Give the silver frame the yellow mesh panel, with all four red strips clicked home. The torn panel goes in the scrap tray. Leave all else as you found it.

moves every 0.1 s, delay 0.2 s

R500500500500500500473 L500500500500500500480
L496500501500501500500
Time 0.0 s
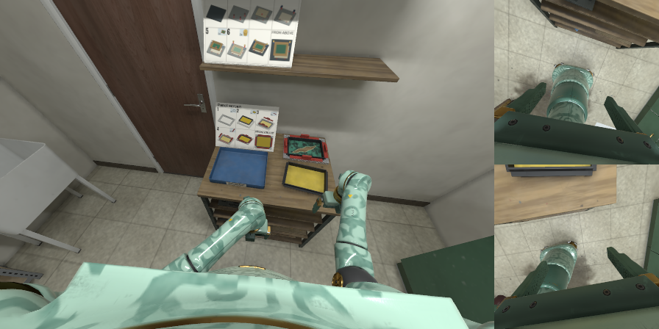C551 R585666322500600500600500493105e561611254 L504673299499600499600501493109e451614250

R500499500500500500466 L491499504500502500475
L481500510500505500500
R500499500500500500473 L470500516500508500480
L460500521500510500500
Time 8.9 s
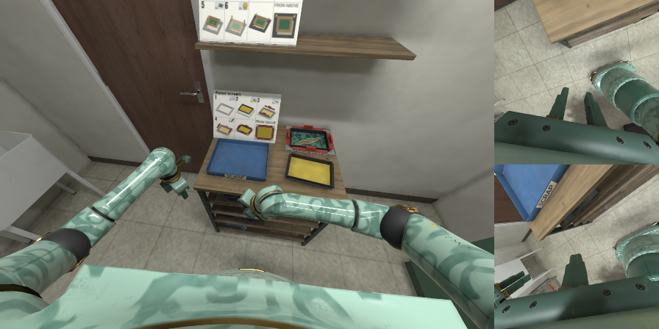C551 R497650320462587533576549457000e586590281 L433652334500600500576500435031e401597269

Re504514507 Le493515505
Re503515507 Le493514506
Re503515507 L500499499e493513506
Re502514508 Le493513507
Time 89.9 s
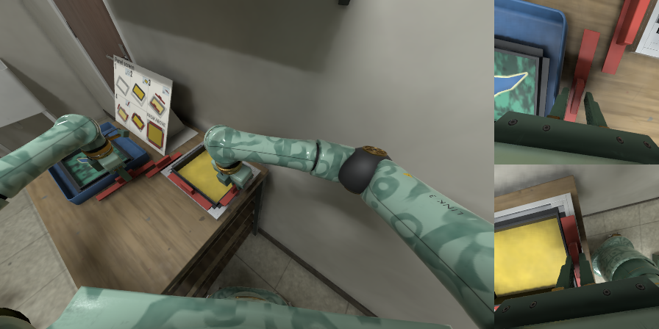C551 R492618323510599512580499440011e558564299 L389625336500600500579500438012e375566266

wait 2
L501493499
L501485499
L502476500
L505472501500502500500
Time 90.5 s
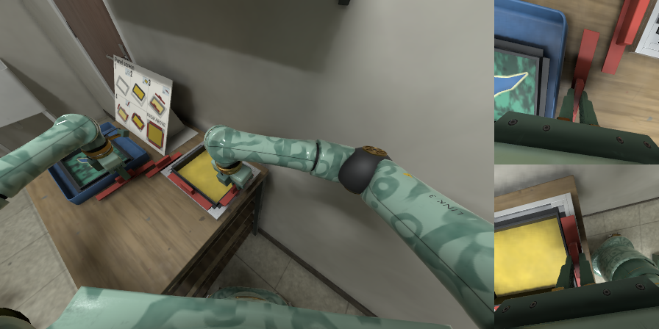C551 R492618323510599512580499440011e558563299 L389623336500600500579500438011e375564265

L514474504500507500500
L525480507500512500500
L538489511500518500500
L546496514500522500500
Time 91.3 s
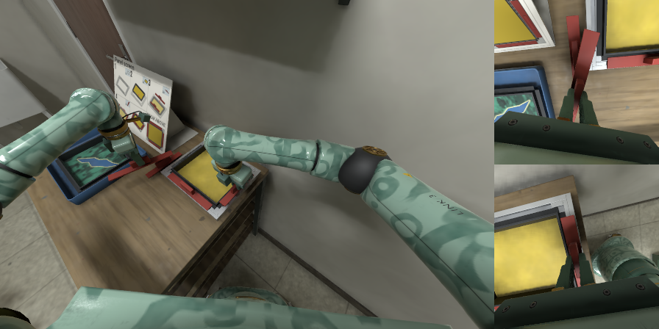C551 R492618323510599512580499440011e558564299 L416611345500600500544500410011e385566280

L552499515501524500500
L552499515501524500500
L552499515501525500500
L552499515501525500500
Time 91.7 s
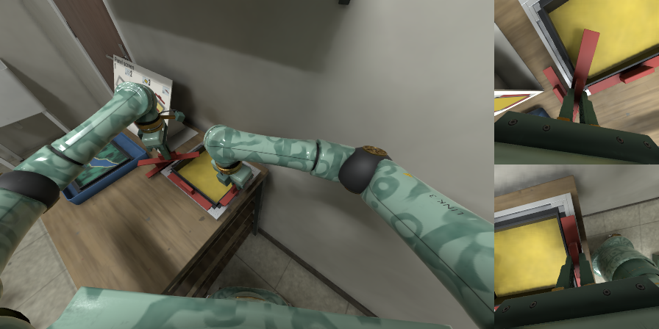C551 R492617323510599512580499440011e558563299 L438611352500600500509500400011e400570292

L551499515501524500500e546504520
L551499515500524500500e549503517
L552499515501525500500
L550499515501524500500
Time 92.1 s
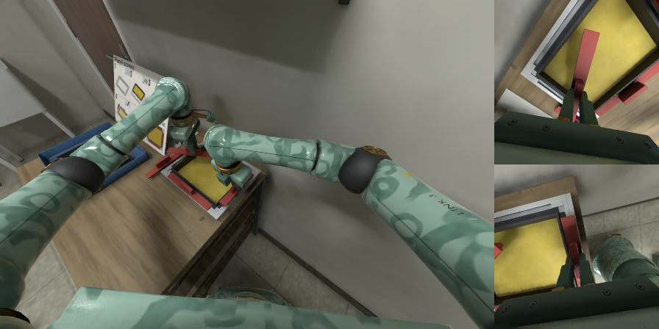C551 R492618323510599512580499440011e558563299 L460611359500600499473499404011e420571301

L544501513501521500500
L536503511501517499500
L524509507501511499500
L513515504501506499500
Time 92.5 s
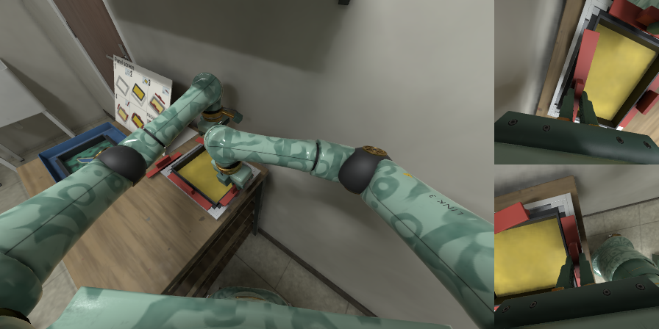C551 R492618323510599512580499440011e558563299 L478612365499600499444499417011e439568306

L504515502
L500512500
L499507499500500500500
hold
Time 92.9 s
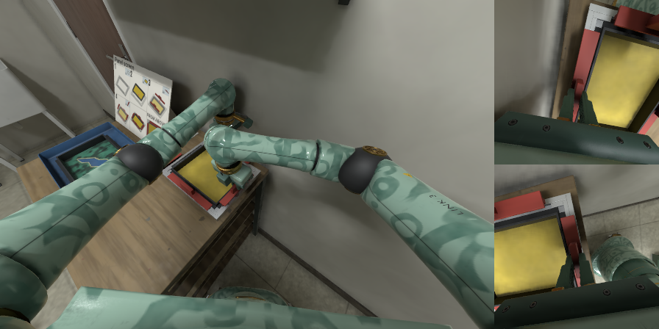C551 R492618323510599512580499440011e558563299 L482617366500600500439500420011e443570305

L500500500
hold
hold
hold
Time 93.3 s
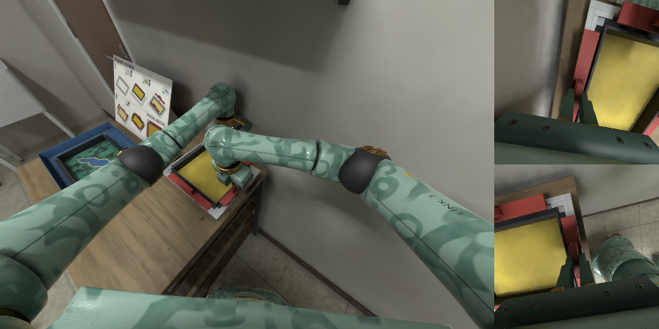C551 R492618323509599512580499440011e558563299 L482618366500600500439500421011e443570305

L500501498500500501500
L501504496499500501500
L501506497
L500507498
L500507499
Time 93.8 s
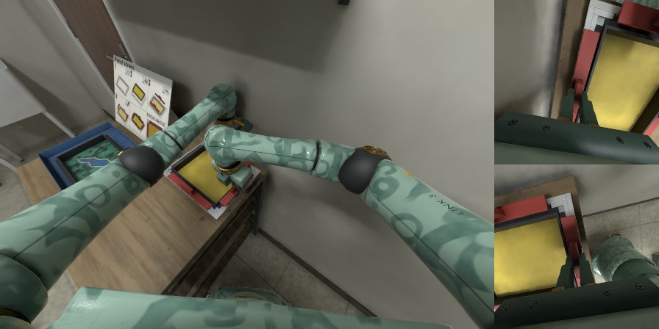C551 R492618323510599512580499440011e558563299 L482620365499600499439499421011e443570305

L500506500
hold
L500501499
hold
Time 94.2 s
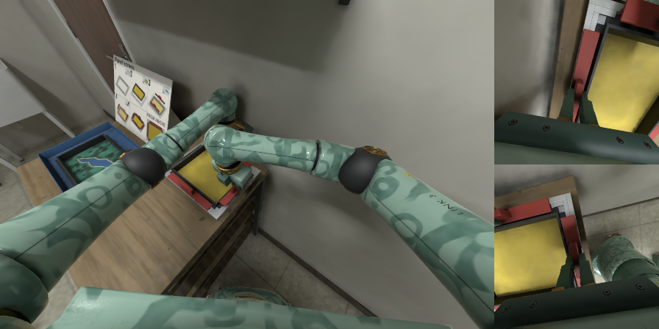C551 R492617323510599512580499440011e558564299 L482622365499600499439499421011e444571305

hold
L500505499
L500509499
L500511499
L500514499
hold
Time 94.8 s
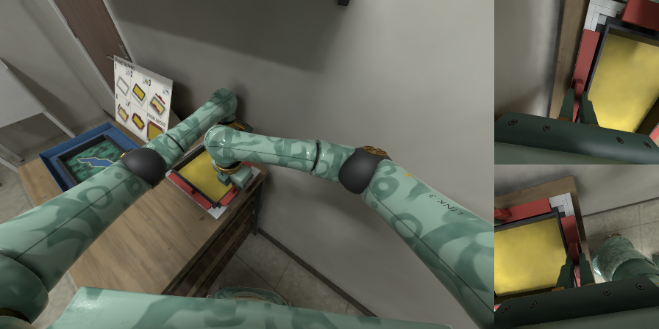C551 R492617323510599512580500440011e558564300 L482623366499600499439499421011e444571305

hold
L500508499
L500503499
L500500499
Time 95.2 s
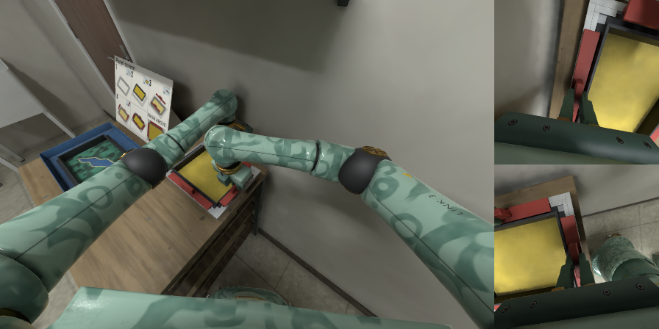C551 R492618323510599512580500440011e558564300 L482623366500600499439499421011e444571305

L500498499
hold
hold
L500498499499500500519
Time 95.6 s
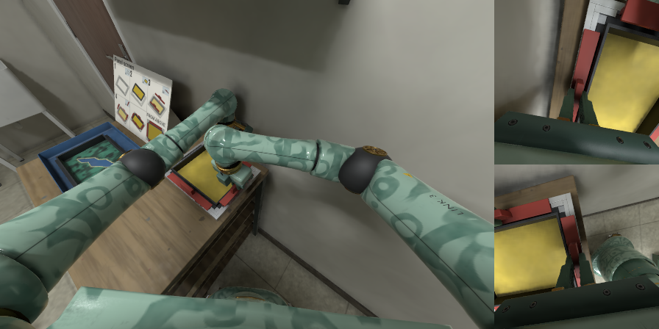C551 R492617323510599512580499440011e558563299 L482622365499600499439499420011e443572304

hold
hold
hold
hold
hold
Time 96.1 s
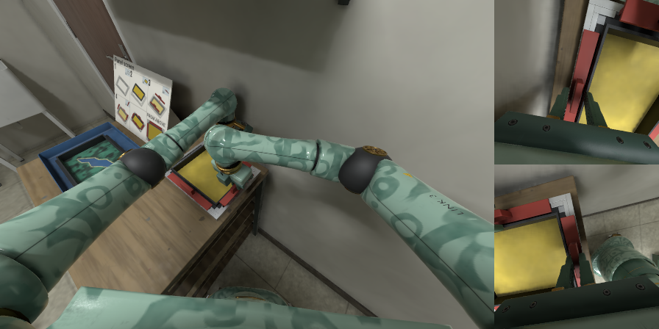C551 R492617323510599512580499440011e558563299 L482622365499600498439498421030e444571305

L500493499
L499486498
L496483498500498500500
L492485498500495500500
L483491498500488500500
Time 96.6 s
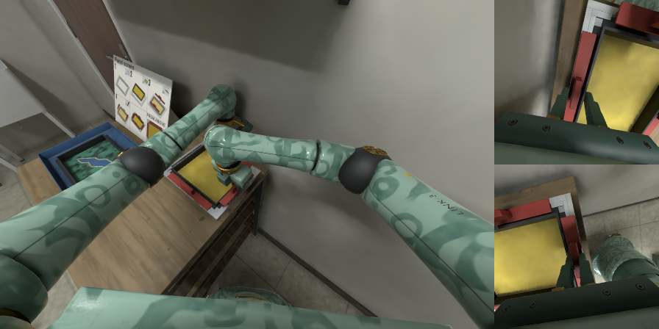C551 R492617323509599512580499440011e558563299 L481618364499600498440498420030e442570305

L472497496500480500500
L461500494500472500500
L453500492500467500500
L449500491500465500500
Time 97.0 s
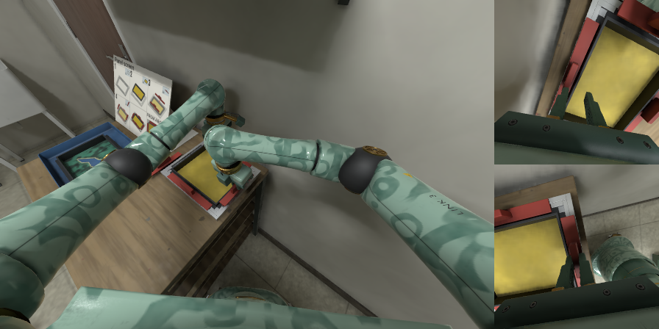C551 R492617323509599512580499440011e558563299 L470615363500600499464499407030e432572303

L449500491500464500500
L449500491499464500500
L448500491499464500500
L449500491500464500500
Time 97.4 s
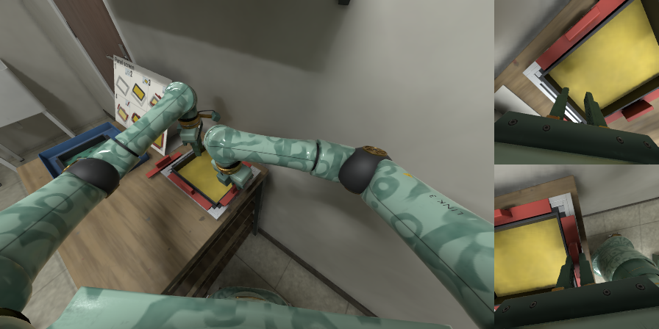C551 R492617323509599512580499440011e558564299 L449615359500600500516500401030e413573298

L450500491500465500500
L453500491499467500500
L458500493499470500500e477497485
L469501495500478500500e485499488
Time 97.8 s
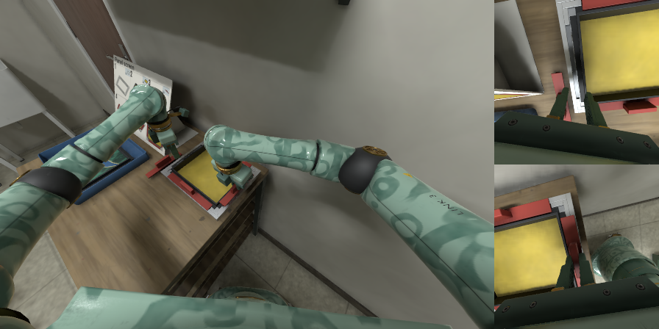C551 R492617323509599512580499440011e558564299 L427616355500600500563500422030e398571290

L480503496500487500500
L491504498500494500500
L497506499
L500504500
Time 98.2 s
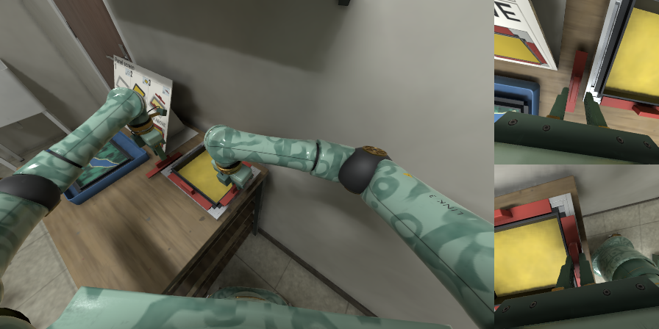C551 R492618323510599512580499440011e558564299 L418617354501600500579499439030e394571286

hold
hold
L500506501
L500513502
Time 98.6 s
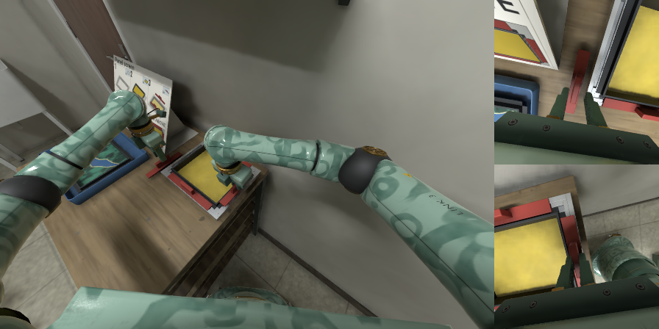C551 R492618323510599512580499440011e558564299 L418618354500600500579499439030e394572286

L500515502
L500513500
L500508499
L500504499
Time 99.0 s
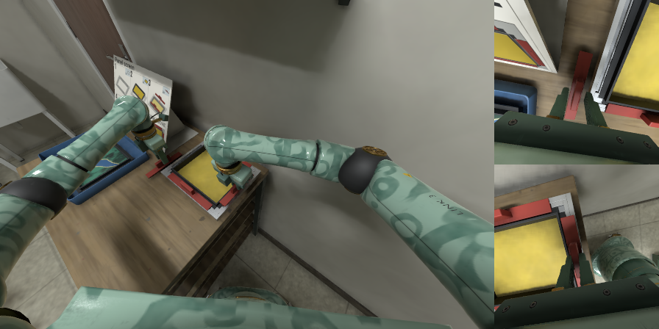C551 R492618323510599512580499440011e558564299 L418624354500600499579499439030e396574286

hold
hold
hold
L500499500500500501470
hold
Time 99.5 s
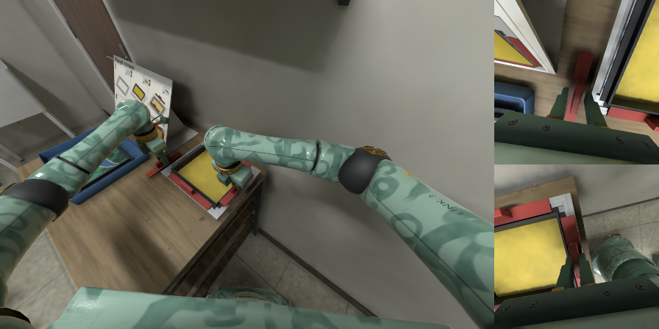C551 R492618323510599512580499440011e558564299 L418625354500600500579499439030e396575286

hold
hold
hold
hold
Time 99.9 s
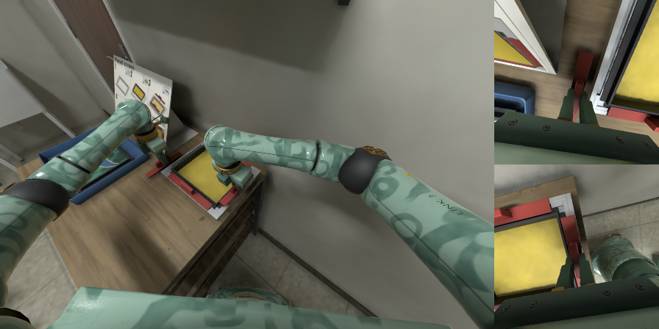C551 R492618323510599512580499440011e558564299 L418625355500600499579500439011e396575286

L500494499
L501488499
L502482499
L505482497
L515487497
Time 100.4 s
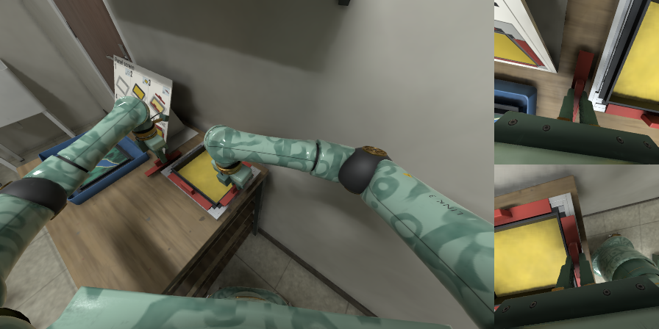C551 R492618323510599512580499440011e558564299 L418620354499600500579500439011e395573286

L525494500
L534498510
L537499519
L533499523
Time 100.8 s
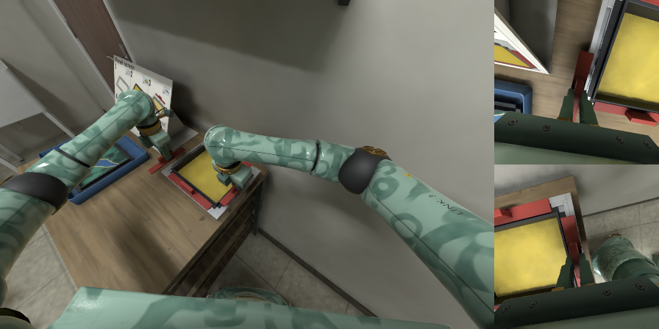C551 R492618323510599512580499440011e558564299 L429618357500600499579500439011e399572290

L525500522
L515501515
L506502507
L501501502
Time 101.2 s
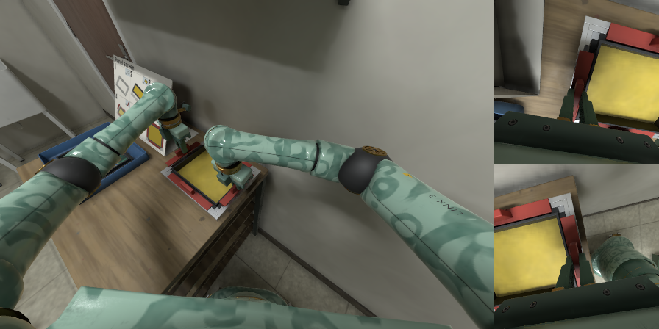C551 R492618323510599512580499440011e558564299 L438618364500600499579500439011e411570298

hold
hold
R500502500501501500500 L500502500
R500504500502501500500 L500504500500499500500
R500506499 L500506500
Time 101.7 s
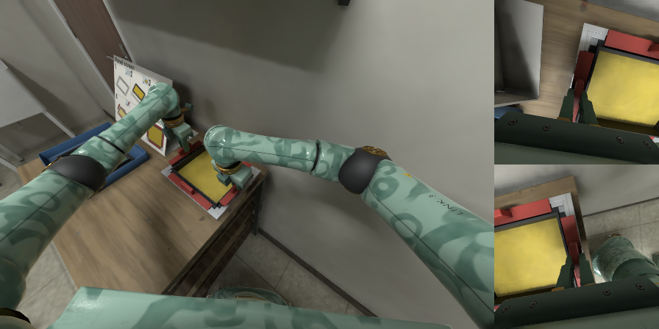C551 R492618323509599512580500440011e558564299 L439618365500600500579500439011e412571299

R501506499 L500506500
R501506499 L500506499
R500506500 L500506499
R500504500 L500504500
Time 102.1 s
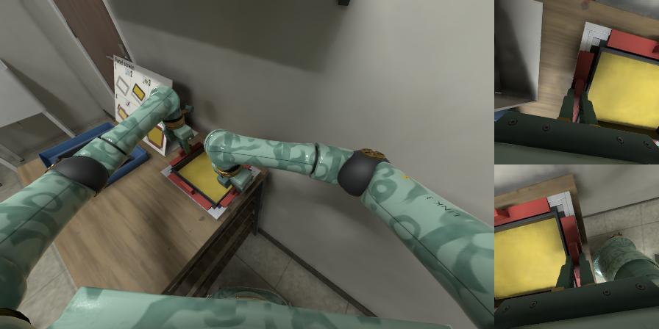C551 R492620323510599513579500439011e558566298 L439621365500600499580500439011e413572298

hold
hold
R500505499 L500504500
R500508499 L500508500
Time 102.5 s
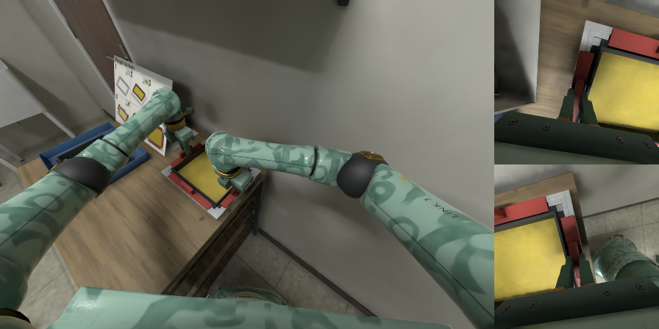C551 R492622323510599514579501439011e558566298 L439622365499600499580500439011e413572299

R500510499 L500510500
R500512500 L500512500
R500512499 L500512500
L500511500
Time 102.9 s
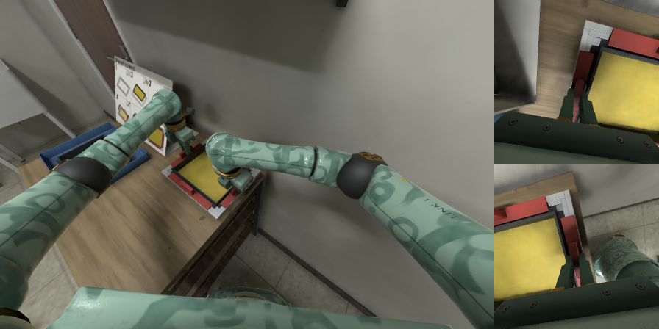C551 R492622324509599514579501439011e557567299 L438623366499600500580500439011e413572299

R499507499 L500507500
R499503499 L499503500
R499500499 L499500500
R500499499 L500498500
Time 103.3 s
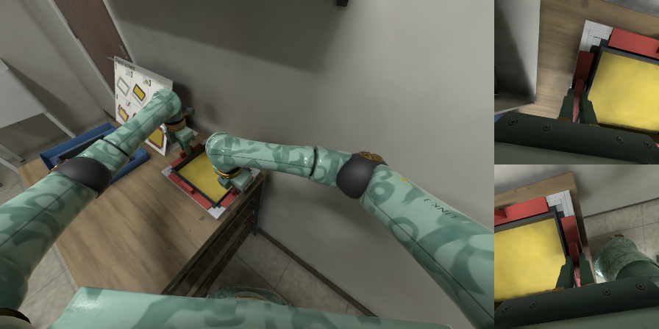C551 R492622324510599514579501439011e557566298 L439623366499600500580500440011e413572299

R500498499
hold
hold
R500499499500500500500
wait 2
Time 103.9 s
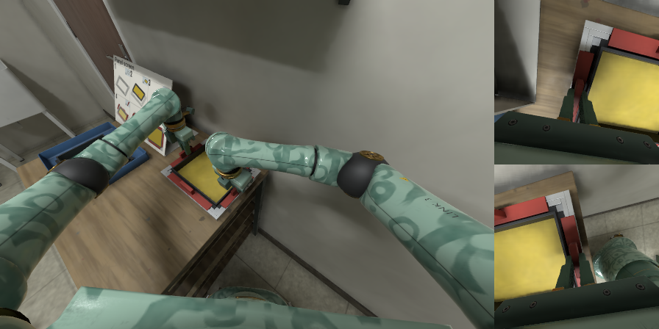C551 R493622323510599514579501439011e558566298 L439623365500600499580500439011e413572298

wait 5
R500499499500500500519 L500498499500500500519
hold
hold
hold
L500500500
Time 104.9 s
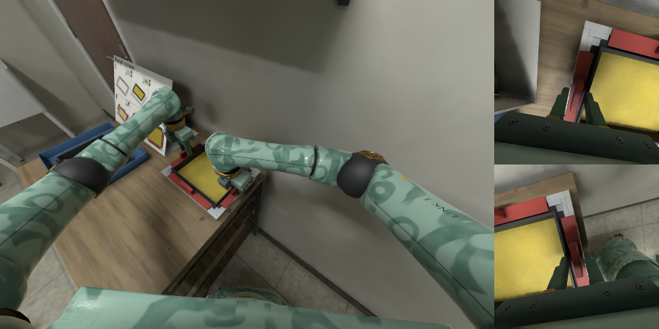C551 R492622323510599514579501439030e558566298 L439622365500600500580500439030e413572298

hold
hold
R500498499 L500499499
R500492500 L500494499
R500485500 L500487499
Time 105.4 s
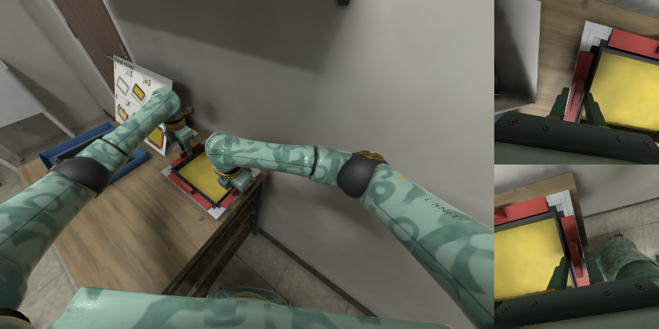C551 R492621323510599514579501439030e558566298 L439622365500600499580500439030e413572298

R498475501 L499477498
R495467502 L497470495
R488463506 L492465485
R483464509 L487465474
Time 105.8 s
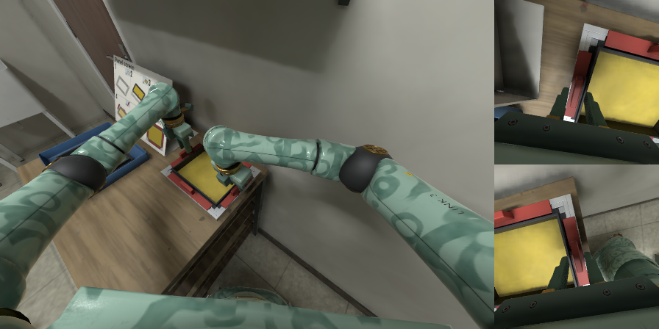C551 R491612324510599514579501439030e557559300 L438613365500600500580500439030e410569299

R485470507 L481470465
R492479503 L479476462
R497490501 L483486468
R500497500500500501500 L490494479
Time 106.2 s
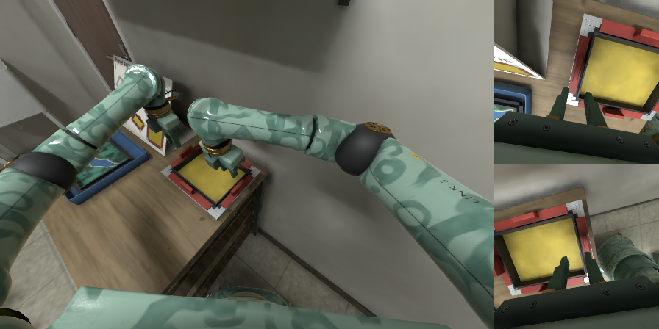C551 R486600327510599513579500439030e551550302 L433602354499600501580501439030e395563292

L495499490
R500500500
L500500499
hold
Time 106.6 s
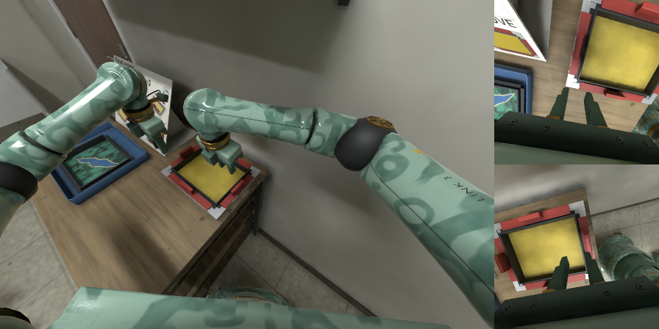C551 R486599327509599514579501439030e551549302 L428599346499600500580500439030e390561288

hold
hold
hold
hold
